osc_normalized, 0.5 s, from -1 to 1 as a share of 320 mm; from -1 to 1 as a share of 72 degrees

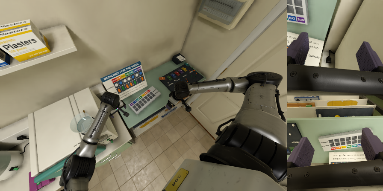R 287 -399 1185, 0 0 -100, 0 100 0, 94. L 512 -75 1168, 0 0 -100, 0 100 0, 94. Base. Camera 209 -44 1806, 37 -34 -87, -67 -74 0

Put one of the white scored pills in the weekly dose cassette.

[0.000, 0.000, 0.000, 0.000, 0.000, 0.000, -1.00, 0.000, 0.000, 0.000, 0.000, 0.000, 0.000, -1.00, -0.058, -0.382, 0.186]
